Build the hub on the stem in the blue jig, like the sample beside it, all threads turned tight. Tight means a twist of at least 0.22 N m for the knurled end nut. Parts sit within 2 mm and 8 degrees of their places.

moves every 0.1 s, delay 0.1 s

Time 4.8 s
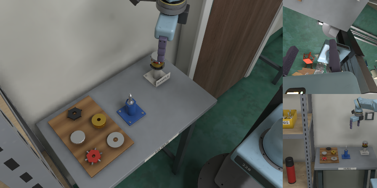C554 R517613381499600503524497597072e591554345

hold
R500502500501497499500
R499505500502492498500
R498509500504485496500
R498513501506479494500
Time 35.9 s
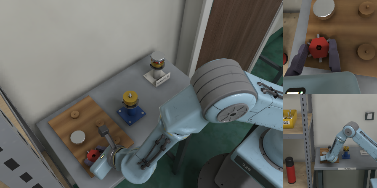C554 R465694339432557547557500582047e538593323

R500500500500500500490
R500500500500500500490
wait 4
R500492500
R501483501
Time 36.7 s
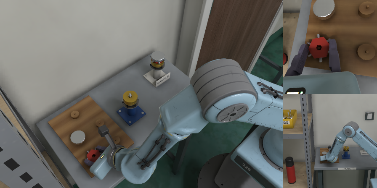C554 R465694339432557547557500582046e538593323

R504479504500503500500
R507480509500506500500
R511482514500510500500
R515484519500513500500
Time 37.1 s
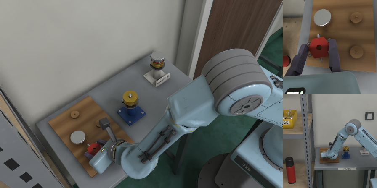C554 R467685342435557551562500579046e542588324

R517485522500515500500
R519485524500517500500
R520484525501518500500
R519485525501517499500e507491508
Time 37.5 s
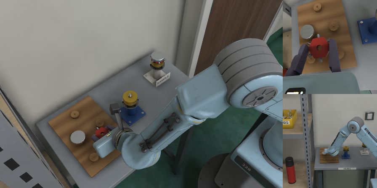C554 R475678352449557565579501562046e547583324

R519484524500517499500
R520485524500517500500
R520485523500517500500
R518486522500516500500
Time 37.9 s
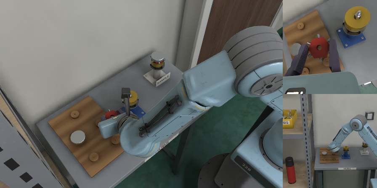C554 R483672363467556576592500539046e550579328

R515487519500513500500
R513490515500511500500
R509493511500508500500
R505495507500505500500
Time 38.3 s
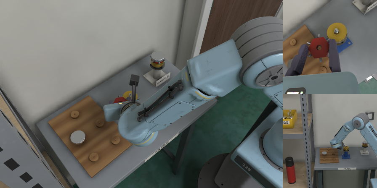C554 R490666371483557581598500521046e552576330

hold
hold
R500500500
hold
R501500501
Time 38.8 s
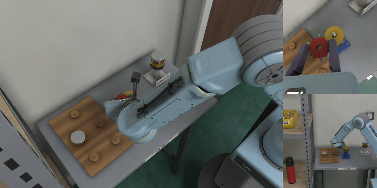C554 R491666372485557581598500518046e553575331

R504500506
R508499512
R511499517
R513500519
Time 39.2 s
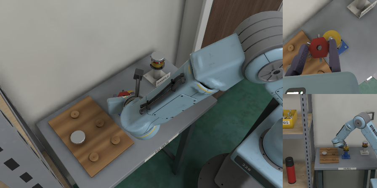C554 R493665375485557581598500518046e554574332

R510503515
R506506509
R503509504
R501510502
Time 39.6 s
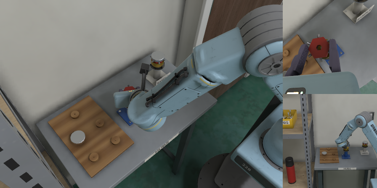C554 R497667381485557581598500518046e555573334

R500509500e494505503
R499508500
R499506500500499500500
R500503500500498500500
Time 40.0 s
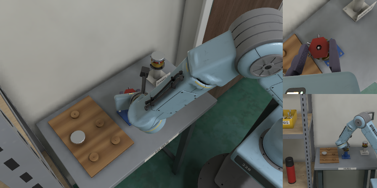C554 R497671381485557581598500518046e553575335

R500502500500498500500
R500502500500498500500
hold
hold
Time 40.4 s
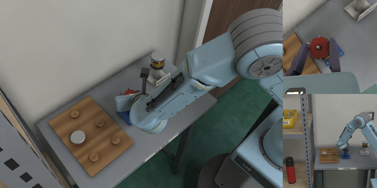C554 R497672381482557581598500521046e552576335

hold
R500500500500500500516
hold
hold
hold
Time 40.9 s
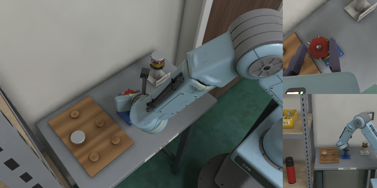C554 R497672381482557580598500521056e552576335

hold
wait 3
R503497496
R506493491
R505491482499498500500
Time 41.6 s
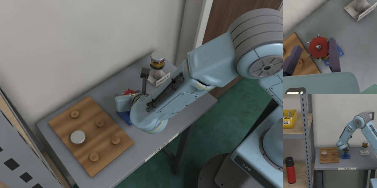C554 R497672381483557581598500521062e553575335

R501492477497497499503
R494495479494496498500
R486499485491494498500
R480503490488491497500
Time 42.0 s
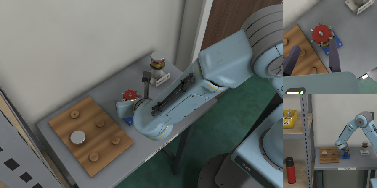C554 R497668372480561577597500526065e557572333

R476505492487489495500
R474507492487489494500
R474508492487489494500
R475507492487489494500
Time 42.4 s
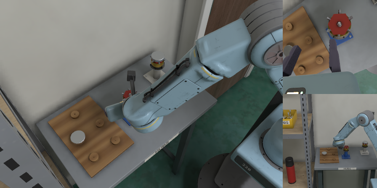C554 R488670368474575561592499540065e556572339

R475508492487489494500
R474509492487489493500
R475510492487489492500
R476510492488489492500
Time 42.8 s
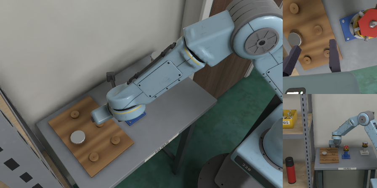C554 R476674364474588541584499555065e552576349

R476511492489489491500
R475512492489489491500
R476512493489489490500
R478512492490489490500
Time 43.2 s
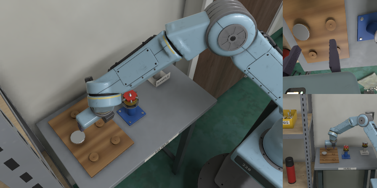C554 R465679360482596521574499568065e544587360

R478512492490489490500
R481511494492491491500
R485508495494493493500
R490506496496495495500
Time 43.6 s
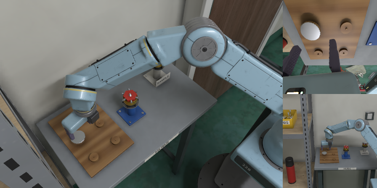C554 R456684357494600505562500578065e534602365

R493504498497496497500
hold
hold
hold
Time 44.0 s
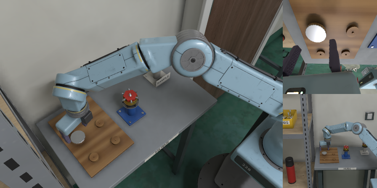C554 R453685356500600500558500582065e530609364

R498507500
R496514499
R496519498500500499500
R497518498
